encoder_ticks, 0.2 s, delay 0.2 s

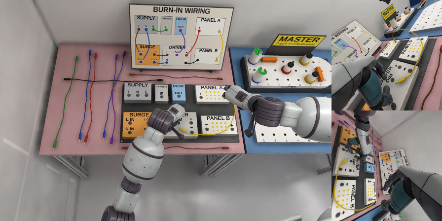R joints 107 71 -99 135 44 -70 33, 578 -286 276, 26 -41 -87, 85 52 0, 29, tips 21 33 153, 33 83 154, 9 83 154. L joints 37 14 -33 110 31 -86 -4, 615 -42 79, 0 2 -100, -68 73 1, 10, tips 24 -37 133, 26 -80 136, 9 -54 93. Torso joints 551. Base. Camera 216 198 1201, 38 -18 -91, -28 -96 7
3262,2855,917,3588,2552,1254,2419,29,21,33,153,33,83,154,9,83,154,2472,2202,1677,3296,2406,1064,2004,10,24,-37,133,26,-80,136,9,-54,93,551,0,0,2048

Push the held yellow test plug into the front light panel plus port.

3262,2856,917,3588,2552,1256,2419,29,22,33,153,33,83,154,9,82,154,2460,2203,1674,3281,2413,1094,1988,10,24,-37,133,26,-80,136,8,-54,92,552,0,0,2048
